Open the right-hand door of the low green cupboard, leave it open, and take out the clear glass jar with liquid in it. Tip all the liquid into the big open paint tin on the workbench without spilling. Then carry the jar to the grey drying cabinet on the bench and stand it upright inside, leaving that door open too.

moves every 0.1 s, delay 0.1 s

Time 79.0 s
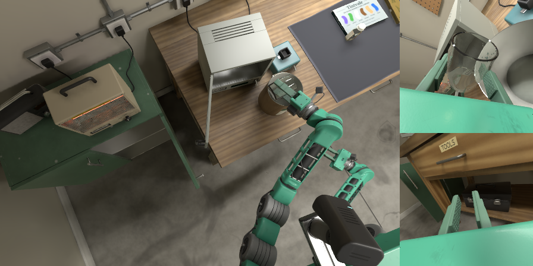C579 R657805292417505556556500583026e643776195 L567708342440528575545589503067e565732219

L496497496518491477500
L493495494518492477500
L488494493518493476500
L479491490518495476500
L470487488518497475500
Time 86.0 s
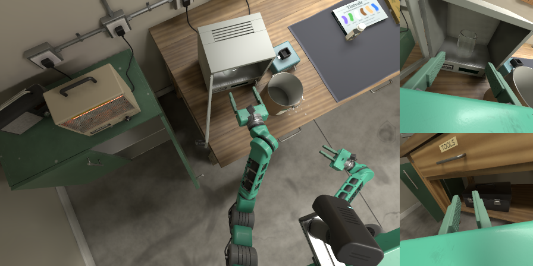C579 R657805292417505556556500583026e643776195 L536719340476527593597500525089e539759207

hold
hold
hold
hold
hold
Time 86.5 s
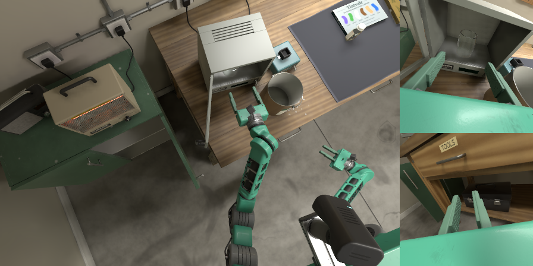C579 R657805292417505556556500583026e643776195 L536720340476527593597500525089e540759207

hold
hold
hold
hold
hold
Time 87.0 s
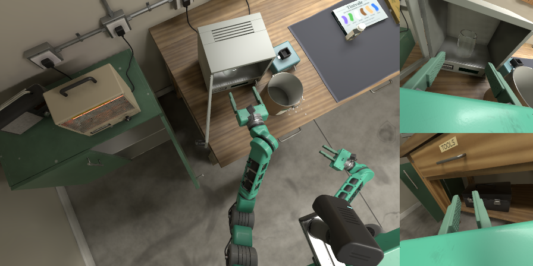C579 R657805292417505556556500583026e643776195 L536720340476527593597500525089e540759207

hold
hold
hold
hold
hold
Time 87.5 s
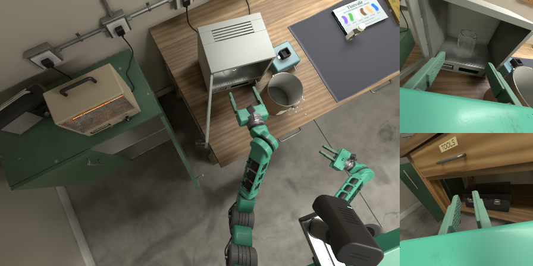C579 R657805292417505556556500583026e643776195 L536720340476527593597500525089e540759207

done
